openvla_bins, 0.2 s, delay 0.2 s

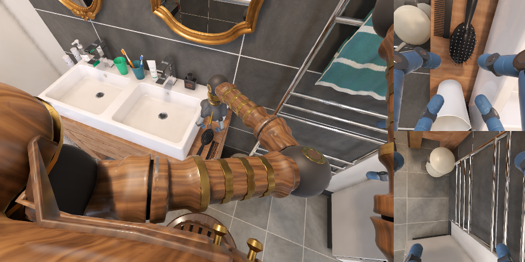R 597 79 522, -24 6 97, 87 -42 24, 195, tips 0 -110 179, 109 0 179, 0 109 179, -109 0 179. L 77 -51 921, -1 44 90, -85 47 -24, 80, tips 0 50 179, 50 0 179, 0 -50 179, -50 0 179. Camera 927, 0 -54 -84

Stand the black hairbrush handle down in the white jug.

128 128 128 128 128 128 255 128 128 128 128 128 128 128 128 128 128 128 128 129 139 150 121 131 140 104 128 128 128 128 128 128 128 128 128 128 128 128
